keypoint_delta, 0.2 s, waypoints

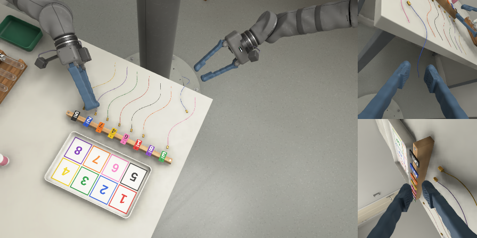R -170 820 315, 38 38 -84, 2 91 42, 18. L 158 882 464, -79 43 -44, -61 -57 54, 26. Camera 1669, 9 94 32, 100 -9 0

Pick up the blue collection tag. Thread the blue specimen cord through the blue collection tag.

R500502499 L499501501499501501499501501
